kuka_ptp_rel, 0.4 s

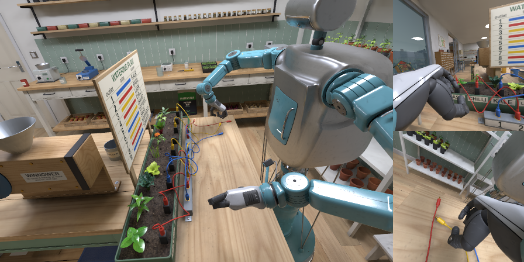R joints 82 58 -102 100 99 -89 -117, 351 -341 76, 12 -22 -97, -93 30 -19, 12, tips 18 28 107, 17 66 107, 7 44 75. L joints -28 70 -1 130 -28 -35 133, 443 334 170, 63 -43 -65, -76 -50 -41, 12, tips 17 -28 106, 17 -66 108, 6 -44 74. Torso joints 381. Base. Camera 481 696 652, 1 -84 -54, -100 3 -7

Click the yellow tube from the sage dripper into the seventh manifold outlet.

R: PTP_REL {A1 -4.67, A2 -8.09, A3 -4.54, A4 -16.40, A5 5.03, A6 -2.98, A7 -4.46}
R: GRIP(12.0)
L: PTP_REL {A1 -0.08, A2 -0.05, A3 0.05, A4 -0.01, A5 -0.07, A6 0.04, A7 0.02}
L: GRIP(12.4)
